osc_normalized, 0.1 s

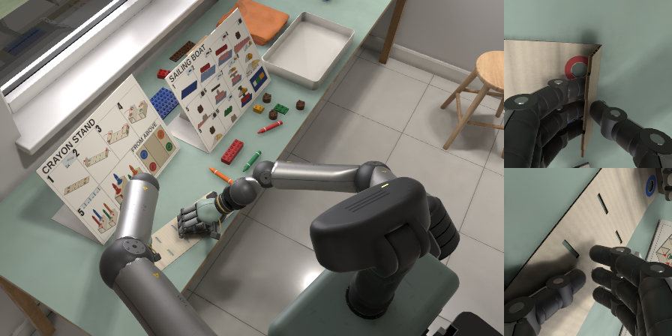R 619 -62 24, 43 58 -69, 40 56 72, 5, tips 0 -11 143, 23 11 147, 0 11 147, -23 11 147. L 630 122 41, 2 22 -98, 1 98 22, 1, tips 0 10 144, 23 -8 146, 0 -8 146, -23 -8 147. Base. Camera -32 379 1336, 41 -45 -79, -71 -71 3

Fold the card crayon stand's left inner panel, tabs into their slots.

[0.000, 0.000, 0.000, 0.000, 0.000, 0.000, 0.57, 0.000, 0.000, 0.000, 0.000, 0.000, 0.000, 0.000, 0.000, 0.000, 0.000, 0.000, 0.000, -0.002, 0.007, -0.006, -0.115, 0.005, -0.007, 0.89, 0.000, 0.020, 0.000, 0.000, -0.023, 0.000, 0.000, -0.022, 0.000, 0.000, -0.025, 0.000, 0.000, 0.000, 0.000]
